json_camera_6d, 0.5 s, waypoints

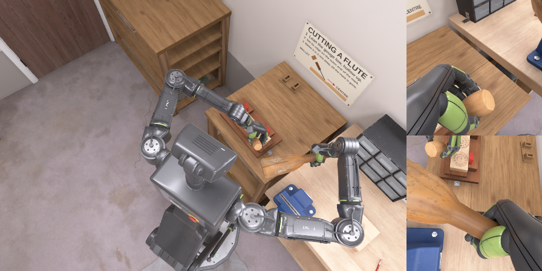R 469 123 1253, -6 77 64, -16 -64 75, 0, tips 14 49 119, 21 44 123, 4 45 123, -12 47 122, -27 47 108. L 258 39 1396, 6 78 63, -95 23 -19, 31, tips 1 -21 123, 23 -65 125, 5 -68 126, -12 -69 122, -28 -64 110. Base. Camera 2278, -2 -42 -91
{"right": {"position": [0.469, 0.123, 1.253], "rotation": [-0.985, 0.055, -0.163, -0.160, -0.637, 0.754], "gripper": 0.000, "thumb": [0.014, 0.049, 0.119], "index": [0.021, 0.044, 0.123], "middle": [0.004, 0.045, 0.123], "ring": [-0.012, 0.047, 0.122], "little": [-0.027, 0.047, 0.108]}, "left": {"position": [0.258, 0.039, 1.396], "rotation": [0.293, 0.589, -0.754, -0.954, 0.228, -0.192], "gripper": 0.031, "thumb": [0.001, -0.021, 0.123], "index": [0.023, -0.065, 0.125], "middle": [0.005, -0.068, 0.126], "ring": [-0.012, -0.069, 0.122], "little": [-0.028, -0.064, 0.110]}, "base": [0.000, 0.000, 0.000]}

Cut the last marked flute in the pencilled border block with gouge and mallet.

{"right": {"position": [0.468, 0.122, 1.251], "rotation": [-0.982, 0.044, -0.184, -0.170, -0.637, 0.752], "gripper": 0.000, "thumb": [0.023, 0.079, 0.101], "index": [0.017, 0.013, 0.100], "middle": [0.005, 0.036, 0.117], "ring": [-0.012, 0.047, 0.122], "little": [-0.027, 0.047, 0.108]}, "left": {"position": [0.259, 0.035, 1.391], "rotation": [0.300, 0.586, -0.752, -0.952, 0.235, -0.196], "gripper": 0.016, "thumb": [0.012, -0.059, 0.110], "index": [0.020, -0.047, 0.118], "middle": [0.005, -0.056, 0.121], "ring": [-0.012, -0.062, 0.120], "little": [-0.028, -0.064, 0.110]}, "base": [0.000, 0.000, 0.000]}
